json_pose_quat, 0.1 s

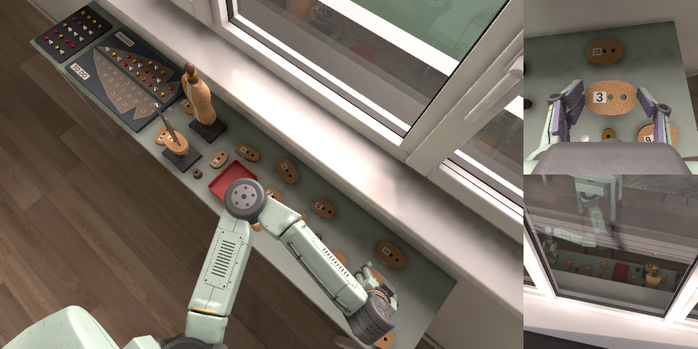R 668 -186 75, 53 -1 -85, -6 -100 -3, 85. Base. Camera 400 -32 1006, 27 29 -92, 70 -71 -2
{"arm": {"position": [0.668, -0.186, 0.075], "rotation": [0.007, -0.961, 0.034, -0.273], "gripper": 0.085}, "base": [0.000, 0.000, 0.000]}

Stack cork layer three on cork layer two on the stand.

{"arm": {"position": [0.666, -0.172, 0.081], "rotation": [0.006, -0.961, 0.034, -0.273], "gripper": 0.080}}
